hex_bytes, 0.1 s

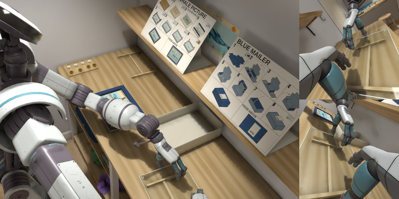R 266 1265 652, 2 99 17, 10 -17 98, 111, tips 21 -8 153, 34 123 155, 9 123 155. L 167 1265 860, 17 98 -12, -79 21 58, 86, tips 21 -5 153, 34 -110 155, 9 -111 155. Base. Camera 1342, 4 68 73, 100 -5 0

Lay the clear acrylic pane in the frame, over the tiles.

84187578D8008008003168008008008008008008008008007D284C76980D8057ED67D800800800800800800800800800800800800
